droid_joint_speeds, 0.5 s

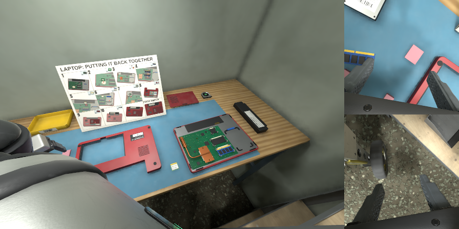R joints -39 1 10 54 -145 8 -50, -36 -281 498, 15 -5 -99, 15 -99 8, 60. L joints 60 143 -115 136 -136 37 86, 66 518 923, 14 31 -94, 93 -37 1, 89. Torso joints 475. Base. Head 28 47. Camera 110 37 1348, 60 32 -73, 47 -88 0

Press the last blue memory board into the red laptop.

[0.02, 0.02, -0.03, -0.04, 0.02, -0.02, 0.00, 0.46, -0.16, 0.04, -0.33, -0.42, -0.01, -0.60, -0.15, 0.19, 0.004, 0.000, 0.000, 0.000, 0.00, 0.00]
